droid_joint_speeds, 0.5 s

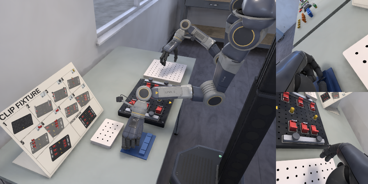R joints 16 6 3 106 35 -97 -62, 408 -204 98, 0 0 -100, 62 79 0, 80, tips 15 -1 124, 24 94 125, 6 94 125, -10 40 66, -21 39 59. L joints -18 15 42 77 -52 -72 75, 428 436 -3, 0 12 -99, -1 -99 -12, 3, tips 17 -34 105, 18 -61 107, 6 -43 74, -10 -40 66, -21 -39 59. Torso joints 724. Base. Camera 196 962 709, 28 -76 -59, -94 -35 1

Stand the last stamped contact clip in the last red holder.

[0.00, 0.00, 0.00, 0.00, 0.00, 0.00, 0.00, 0.17, 0.000, 0.000, 0.000, 0.000, 0.000, 0.000, 0.000, 0.000, 0.000, 0.000, 0.000, 0.000, 0.000, 0.000, 0.000, 0.00, 0.00, 0.00, 0.00, 0.00, 0.00, 0.00, 1.00, 0.000, -0.009, 0.001, 0.001, 0.014, 0.001, 0.000, 0.000, 0.000, 0.000, 0.000, 0.000, 0.000, 0.000, 0.000, 0.000, 0.000, 0.000, 0.000]
